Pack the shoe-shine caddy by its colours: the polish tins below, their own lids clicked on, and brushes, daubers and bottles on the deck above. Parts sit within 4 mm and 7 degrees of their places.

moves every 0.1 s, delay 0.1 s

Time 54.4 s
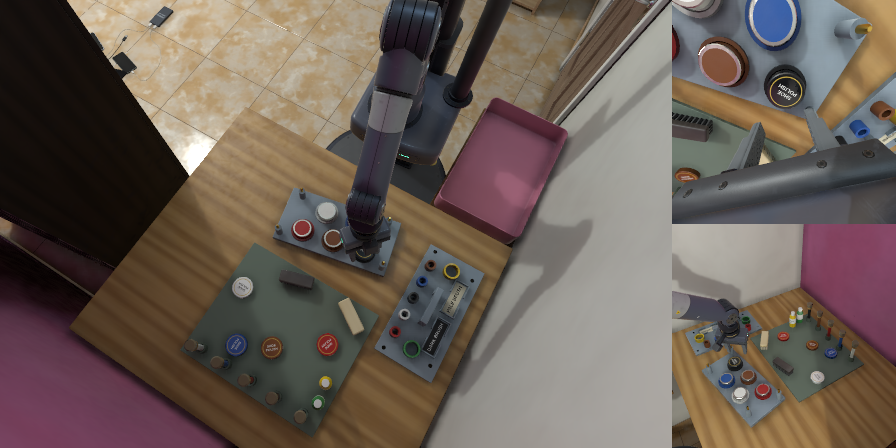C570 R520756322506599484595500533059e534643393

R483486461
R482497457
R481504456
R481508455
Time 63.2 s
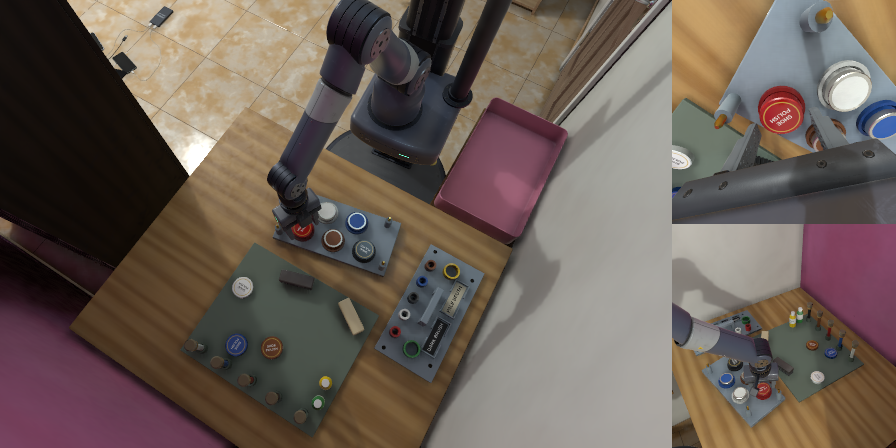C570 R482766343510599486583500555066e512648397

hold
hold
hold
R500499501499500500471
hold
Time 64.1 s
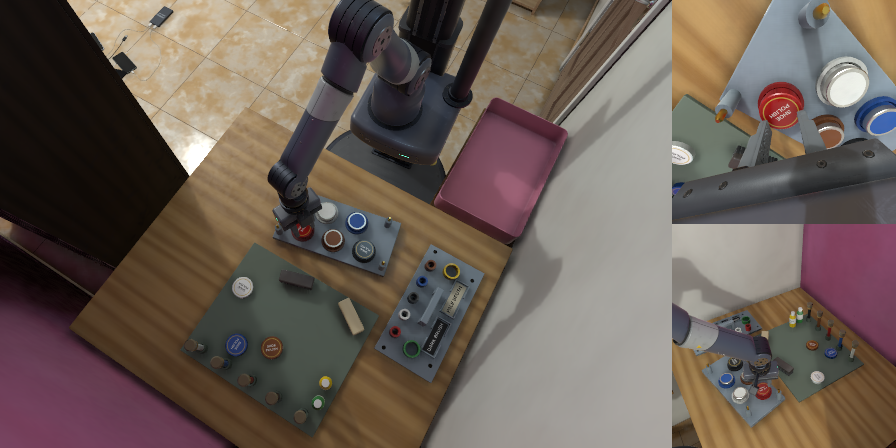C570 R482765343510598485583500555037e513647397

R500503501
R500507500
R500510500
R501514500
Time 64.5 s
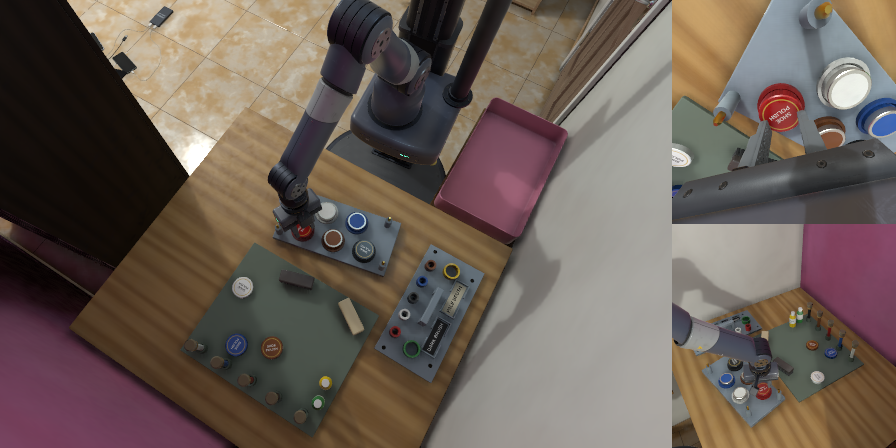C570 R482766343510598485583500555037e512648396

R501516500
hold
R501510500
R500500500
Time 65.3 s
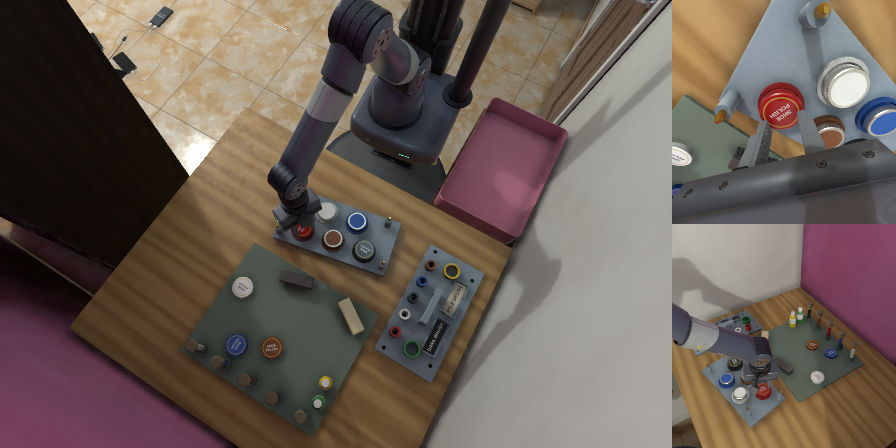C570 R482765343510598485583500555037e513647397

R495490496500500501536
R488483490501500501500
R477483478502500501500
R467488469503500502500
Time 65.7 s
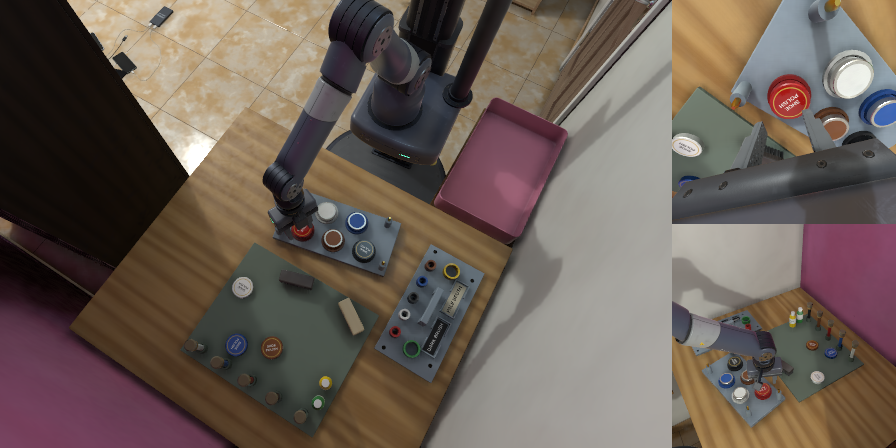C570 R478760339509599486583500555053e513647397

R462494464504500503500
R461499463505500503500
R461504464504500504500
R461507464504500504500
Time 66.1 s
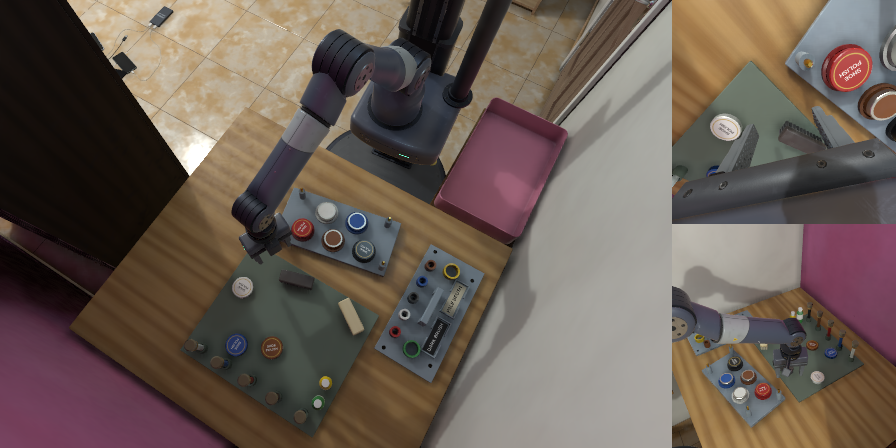C570 R461758323505600494583499555073e505658387

R462512464504500503500
R465516467503500503500
R473516475
R483514484500500502500
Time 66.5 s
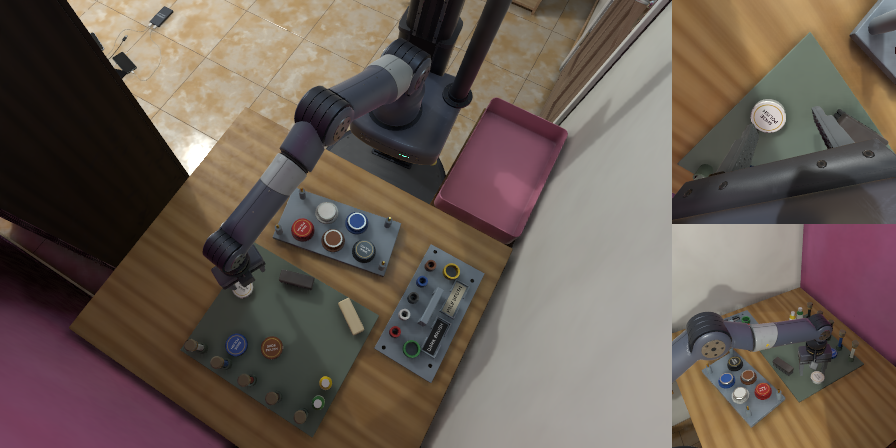C570 R445765309501600500583499555073e496681374

R491507493
hold
hold
hold
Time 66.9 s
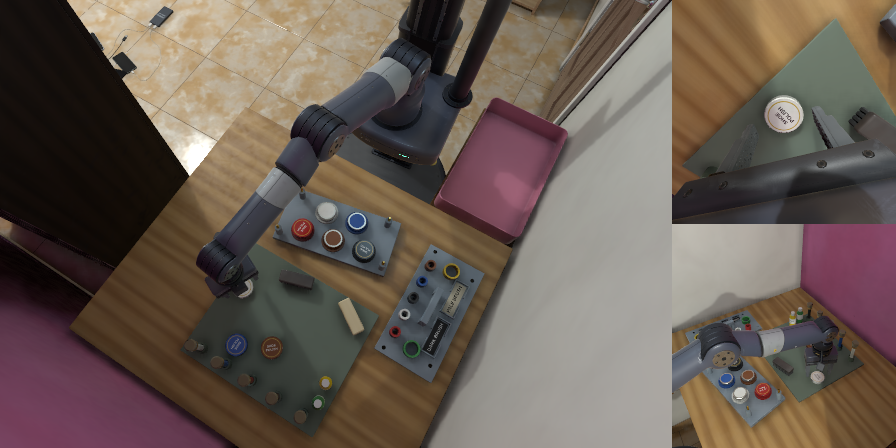C570 R442767306500600500583500555073e493692371

R500507500
R500514500
R500516501
R500512501
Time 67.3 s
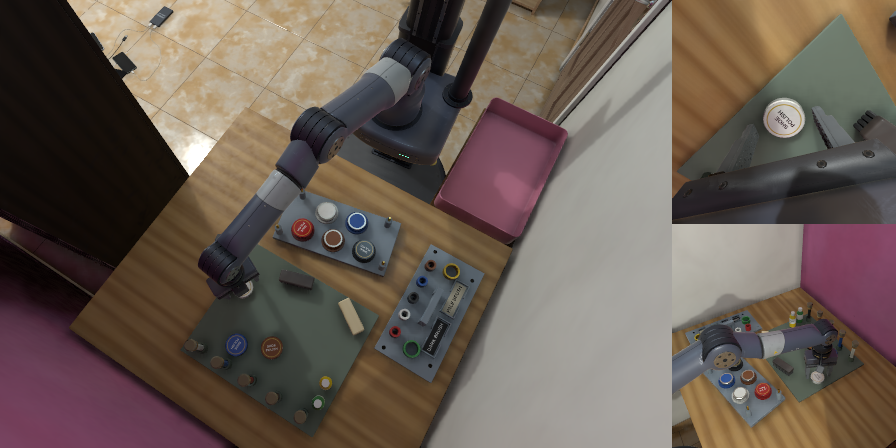C570 R442772305500600500583500555073e493694370

R500506501
hold
hold
R501499501500499500460
R501499501500499500460
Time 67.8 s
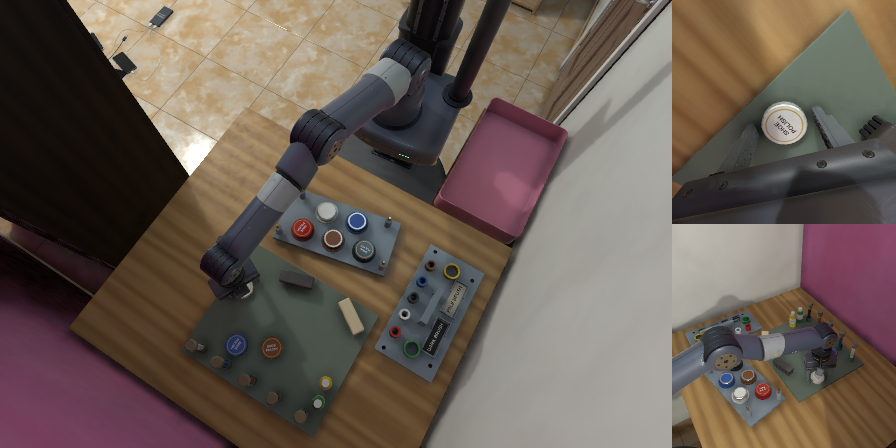C570 R442774306500600500583500555073e493695370

R500499501500500500460
R500499501500500500460
R500500501500500500490
R501500501500500500490
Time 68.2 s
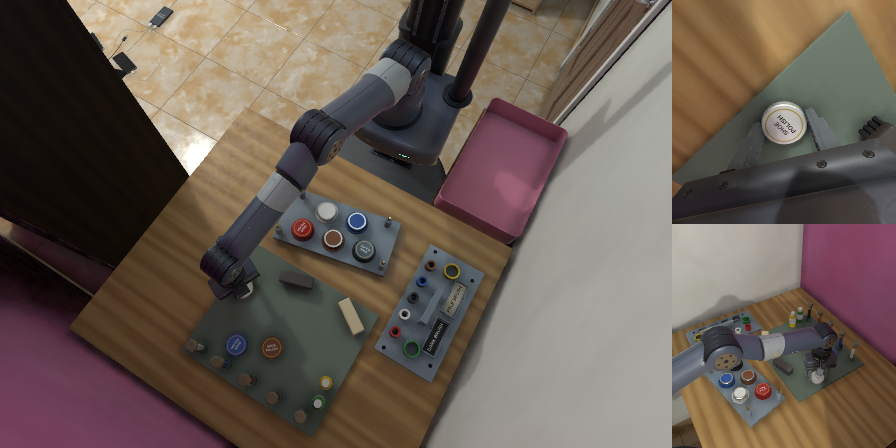C570 R442774306500600500583500556056e493695370

R501498501500500500490
R502490502
R506479506
R515471515
R524469523
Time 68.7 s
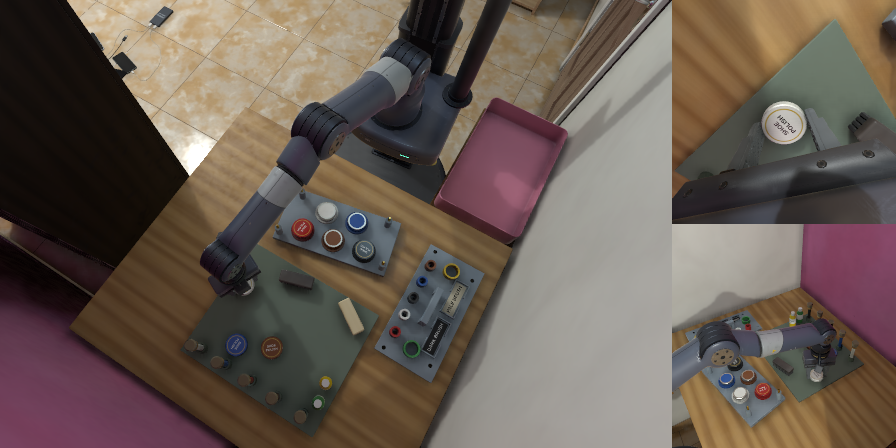C570 R444769307500600500583500556055e494690371

R530469529
R532472531
R534476532
R535477533
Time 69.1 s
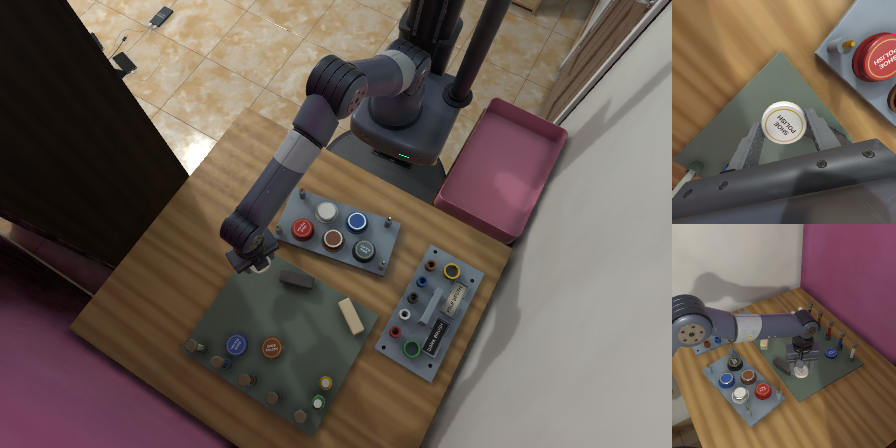C570 R457756320500600499583501556055e502667380

R535481534
R536485536
R536494535
R538503536
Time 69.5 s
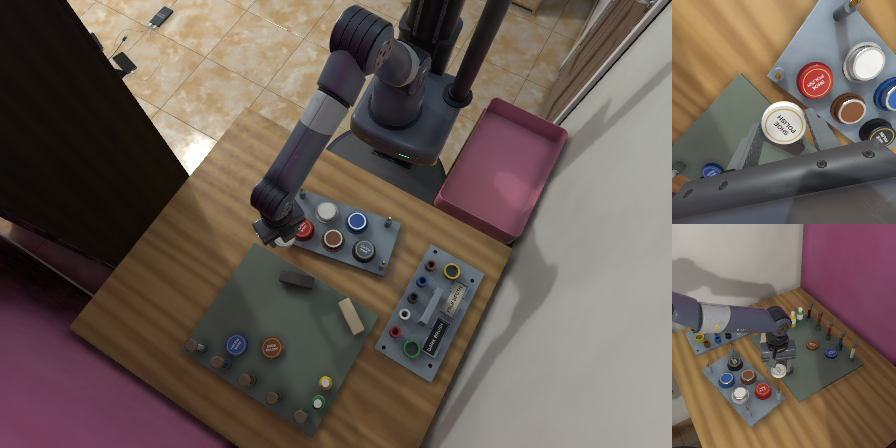C570 R473749334499600499583501556055e513650392

R537512535
R535518534
R532521531
R529522528
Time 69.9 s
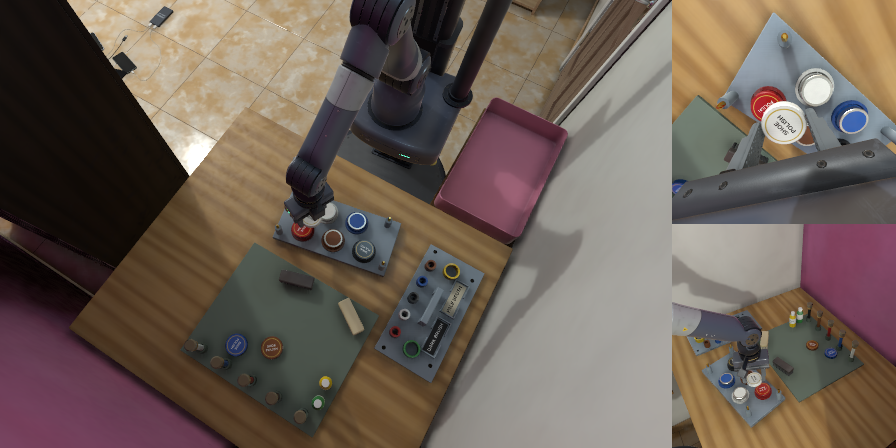C570 R489755349500600500583501556055e522641401

R522521522
R514516514
R507509507
hold
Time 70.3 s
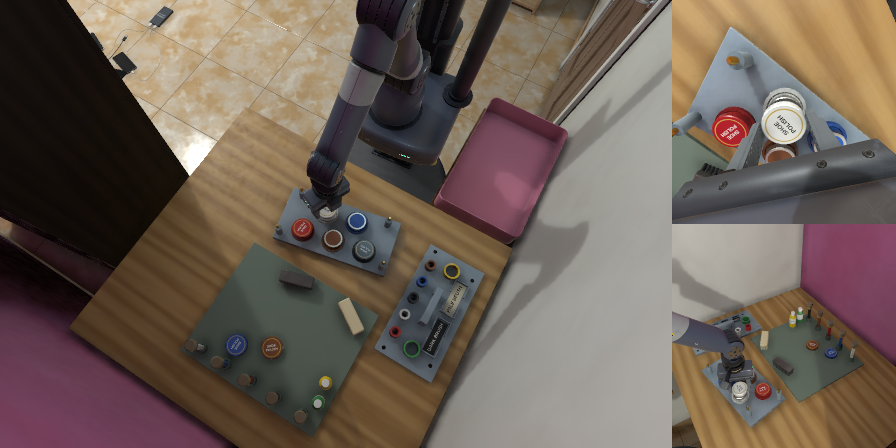C570 R497764357500600500583500556055e525640403

hold
hold
hold
R499504501
R499508502
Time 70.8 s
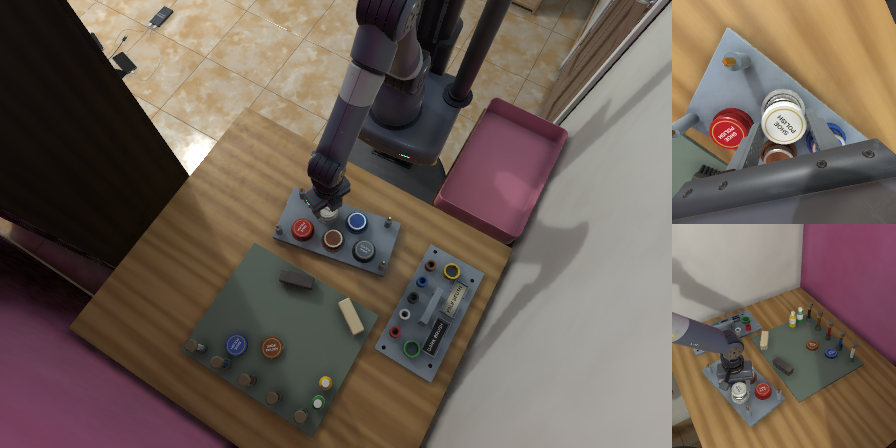C570 R497764357500600500583500556055e525640403

R499507502500500499500
R499505501
R500504501
R500503501
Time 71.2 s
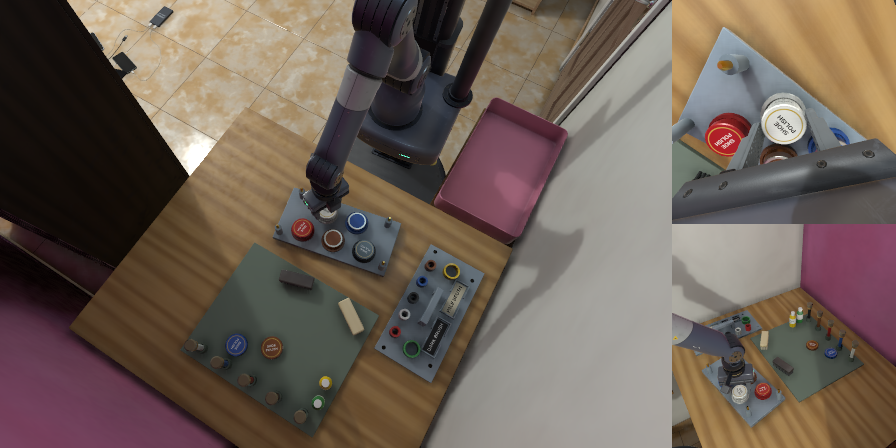C570 R497767358501600500583499556055e523642401

R500503500
R500503500
hold
hold
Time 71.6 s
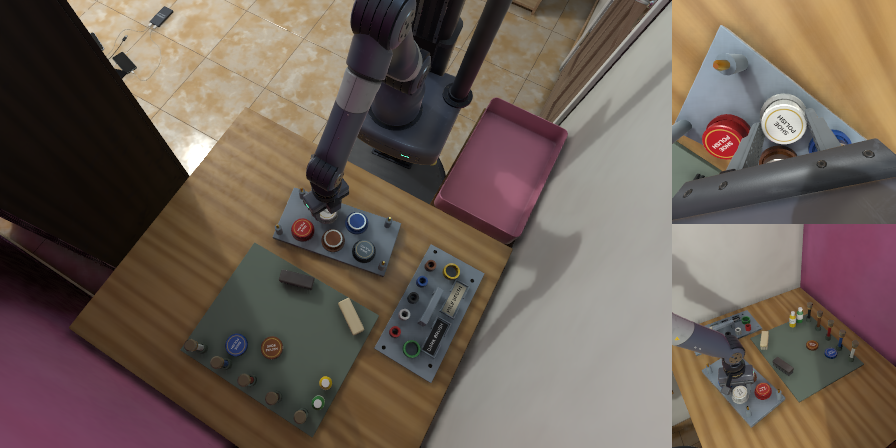C570 R497769357501600500583499556055e522642400

R500500501
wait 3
R500500501
hold
hold
R500500501500500500510
hold
hold
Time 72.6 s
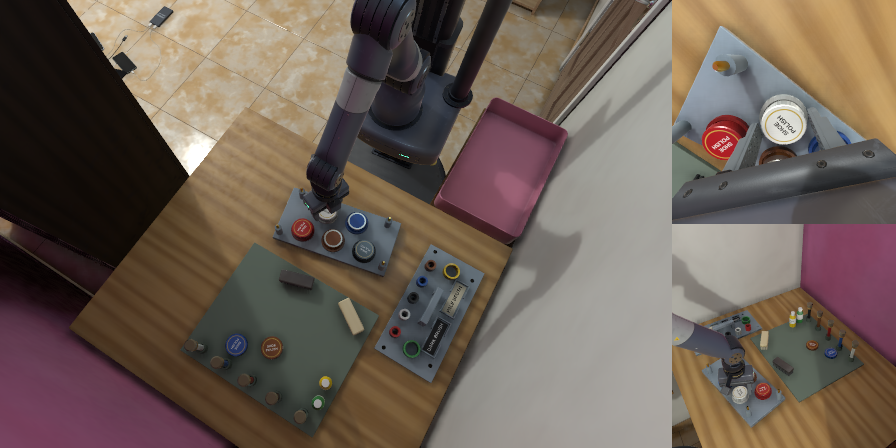C570 R497769358501600500583499556065e522642400

R500500501
R500497501
R500490500
R500489500
R500494500
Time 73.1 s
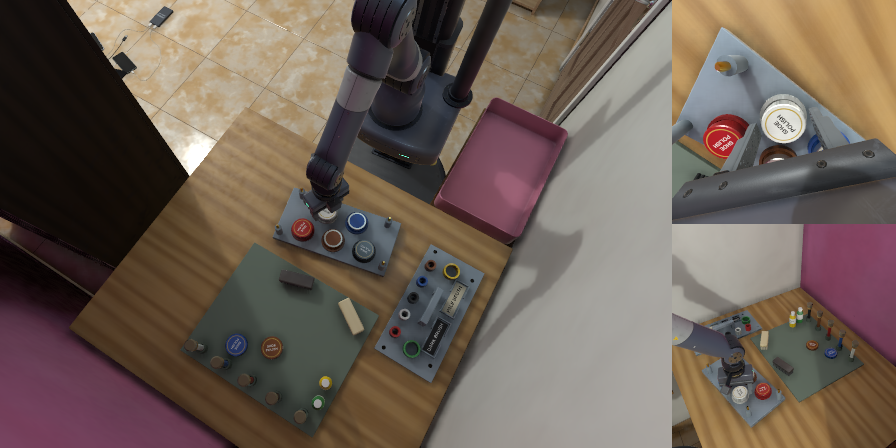C570 R497766358501600500583499556065e524641402

hold
hold
hold
R500500501499500500471
hold
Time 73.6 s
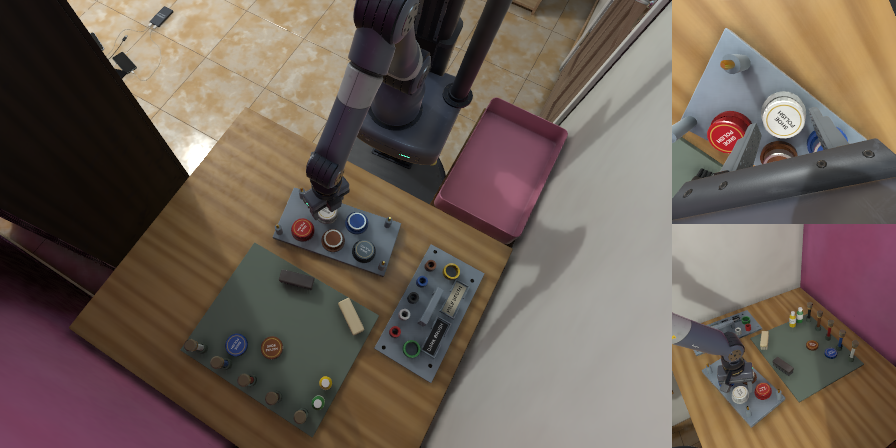C570 R497766358501600500583500556065e524641402

hold
R500499500
hold
hold
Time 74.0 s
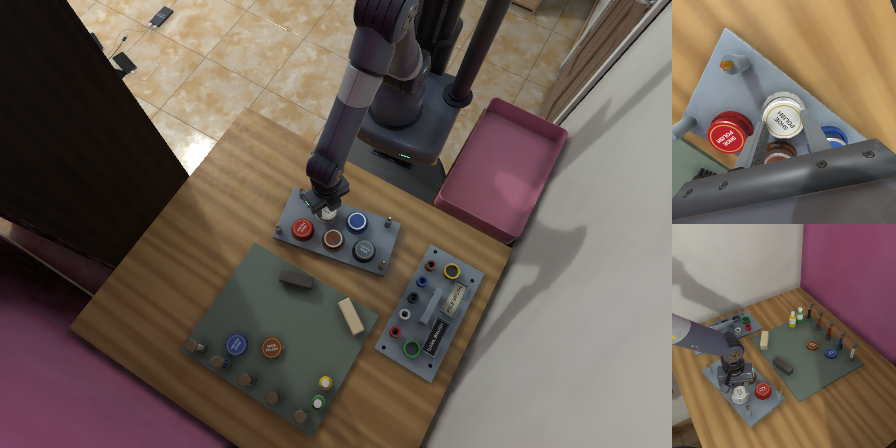C570 R497766358501600499583500556039e524641402

R500502501
R500507501
R500511501
R500514501
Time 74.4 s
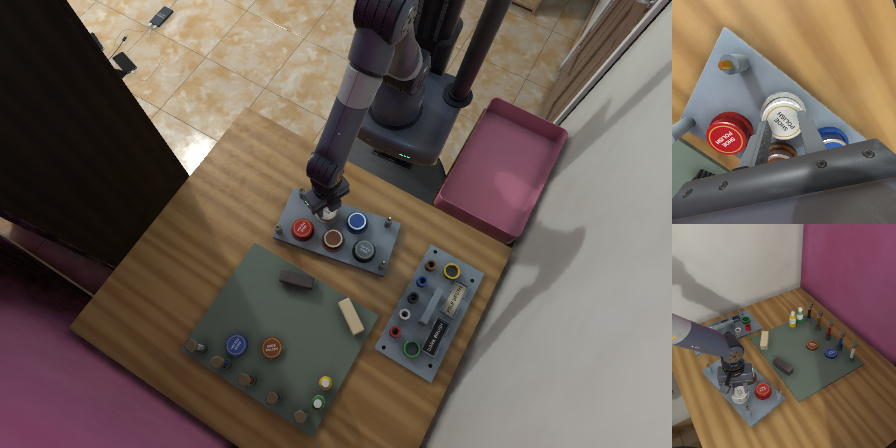C570 R497766358501600499583500556036e523641401

R500516501
R500516501
R500510501
R500501501
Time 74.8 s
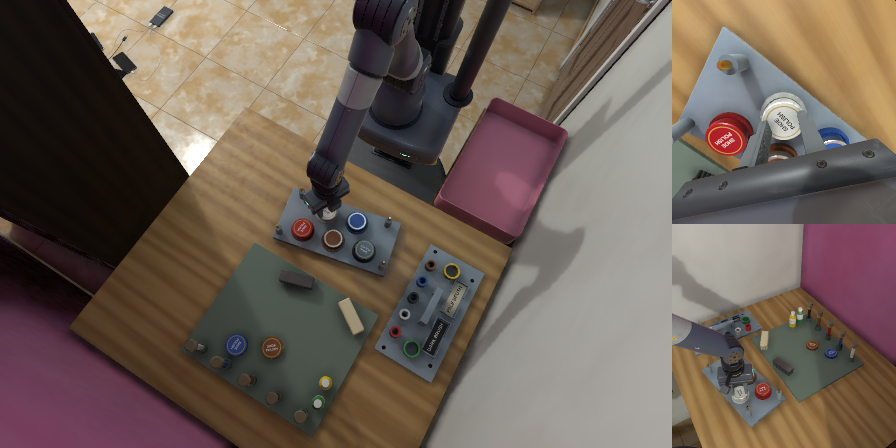C570 R497767358501600499583500556036e523641401

R500496501
R500496501
R500497500
hold
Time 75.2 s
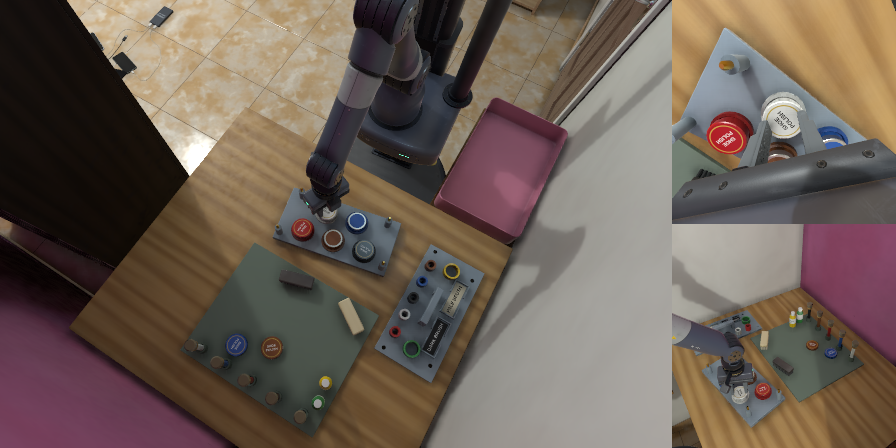C570 R497766358501600499583500556036e524641402

hold
hold
R498491496500501500536
R496484488499502499500
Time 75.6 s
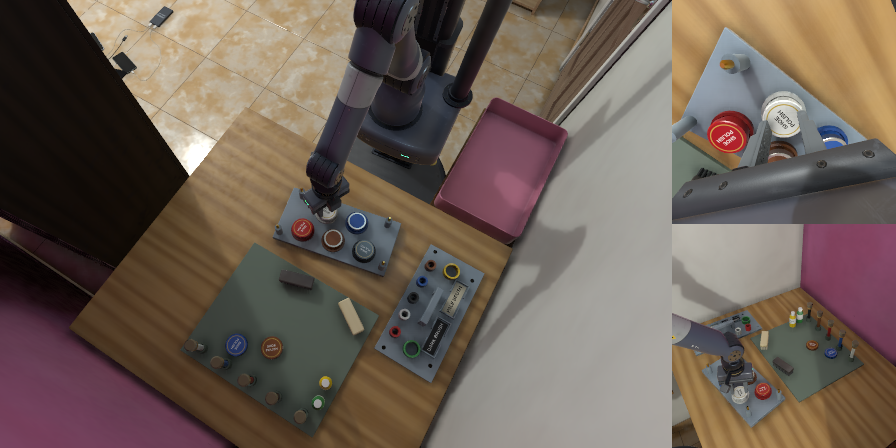C570 R497765357501600499583500556036e524641402

R491482475498504498500
R486484462496507498500
R484489455495509498500
R483494452494509497500
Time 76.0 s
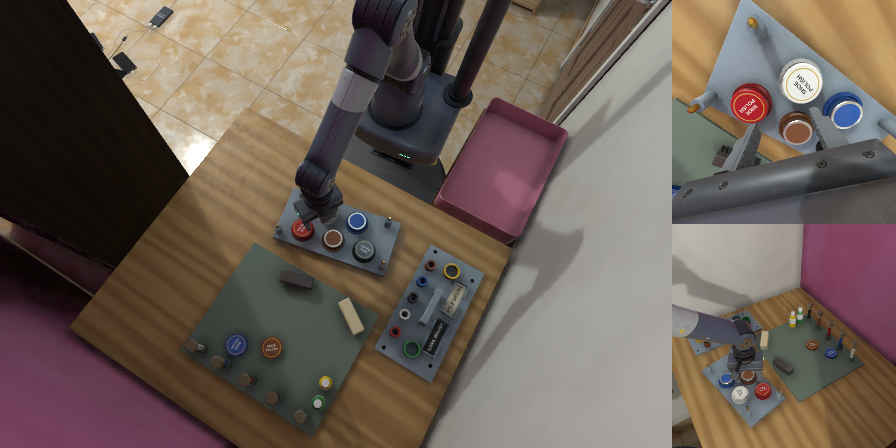C570 R492758344503600495587500549070e523642401

R483497451493510497500
R482498451492511497500
R482499450492512497500
R482500450492512497500
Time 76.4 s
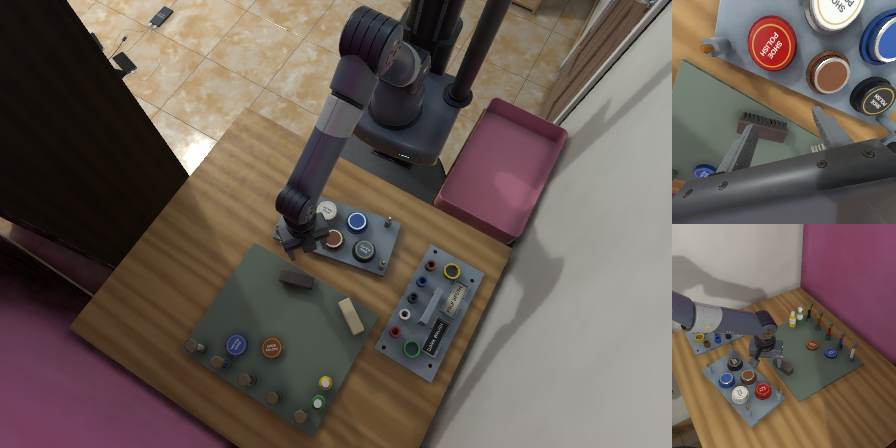C570 R484756322506599484594500535072e517649391

R482500450491512498500
R482500451491512499500
R482502451491512499500
R481505451492512499500
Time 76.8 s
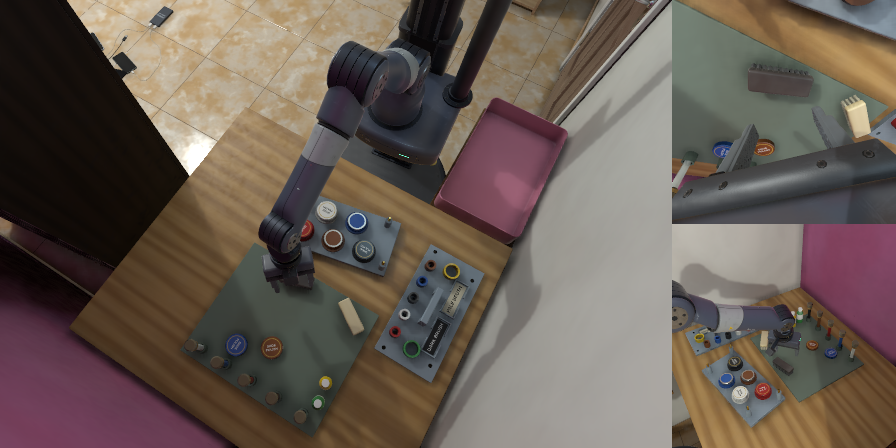C570 R476757300505596472599500517072e512659381

R481507452492511499500
R482509453492510500500
R482511455493509500500
R483513458494508500500
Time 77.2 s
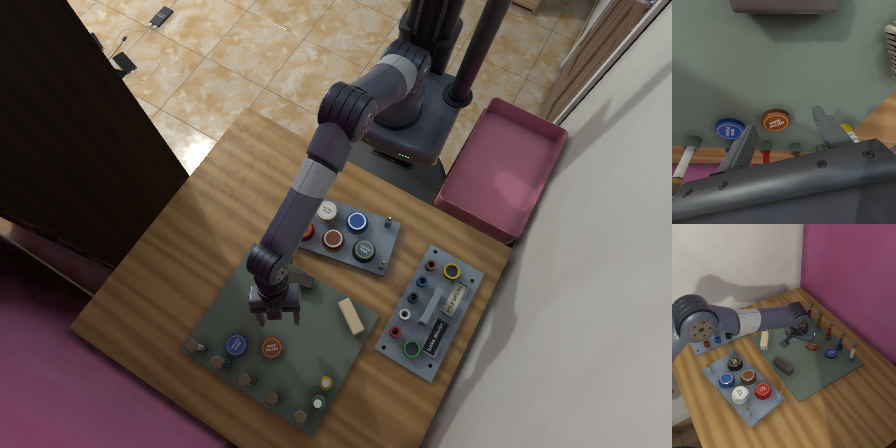C570 R468760279501592461600500501072e507674371

R488514469495505501500
R493512481497503501500
R496506491
R498502498
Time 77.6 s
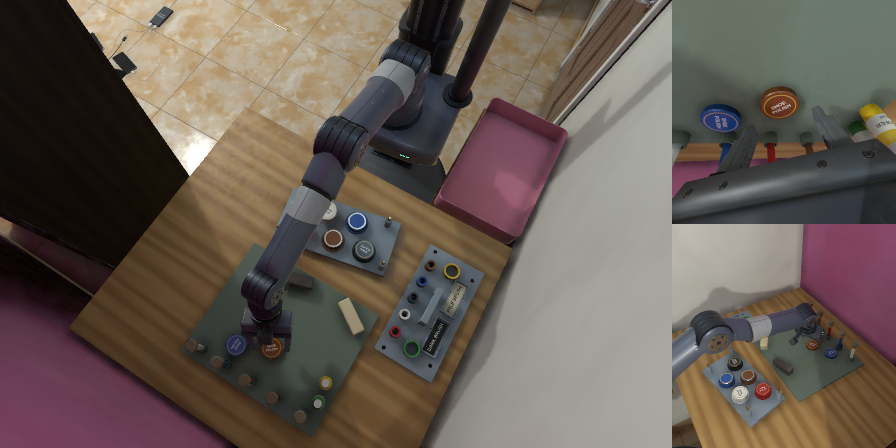C570 R463766267497590457600500494072e505691364

hold
R500500501
R500501501
R500507501
R500514501
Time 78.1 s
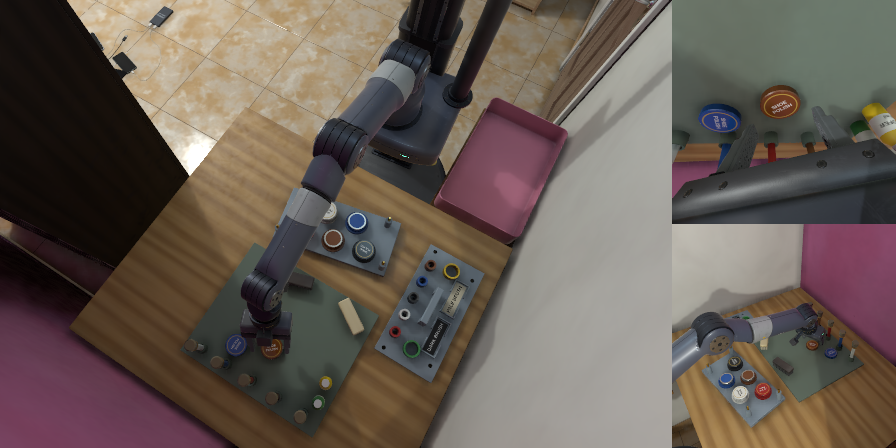C570 R463767266497590457600500494072e504693363

R500515500
R500512501
R500507501
hold
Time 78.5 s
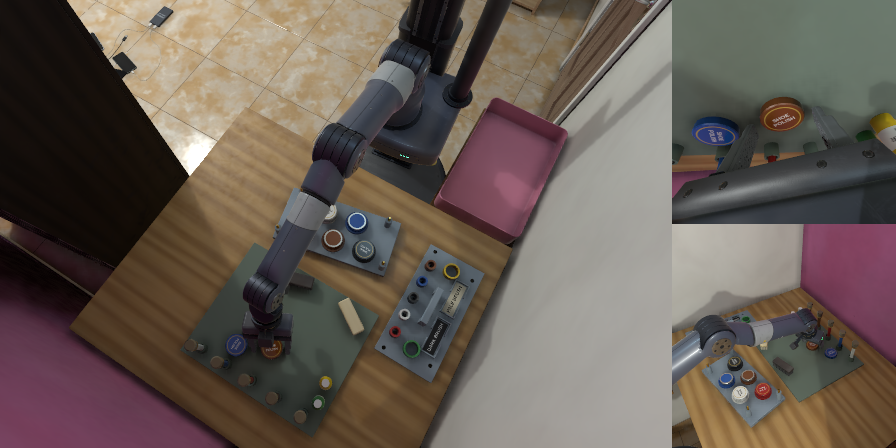C570 R463773266497590457600500494072e504696362

hold
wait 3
R500498501
hold
hold
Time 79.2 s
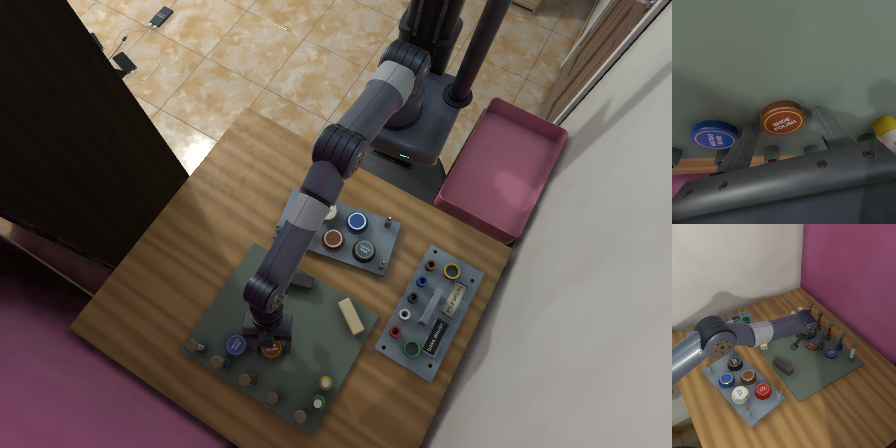C570 R463773266497590457600500494072e504696362

hold
R500499501499500500460
R500499501499500500460
R500499501500500500460
R501499501500500500460
